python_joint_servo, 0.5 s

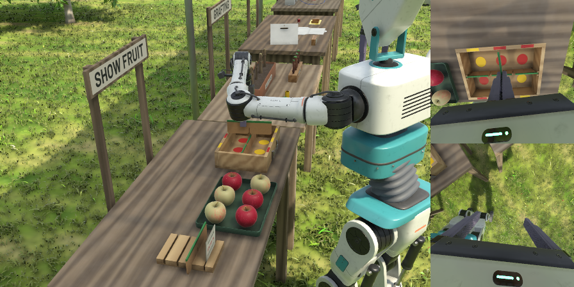R joints -10 132 27 103 -47 92 -152, 377 -341 326, 0 0 -100, 0 -100 0, 128. L joints 83 32 -71 77 81 -104 -94, 548 207 131, -1 1 -100, 69 -73 -1, 3. Torso joints 379. Base. Camera -846 1275 926, 74 -50 -45, -57 -82 -4
right.servo_j([-0.175, 2.300, 0.479, 1.792, -0.823, 1.607, -2.660])
right.gripper.move(0.128)
left.servo_j([1.445, 0.557, -1.243, 1.336, 1.407, -1.812, -1.642])
left.gripper.move(0.003)
torso.move(0.379)
base.move(0.000, 0.000, 0.000)

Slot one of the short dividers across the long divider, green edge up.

left.servo_j([1.465, 0.433, -1.256, 1.192, 1.378, -1.788, -1.743])
left.gripper.move(0.000)
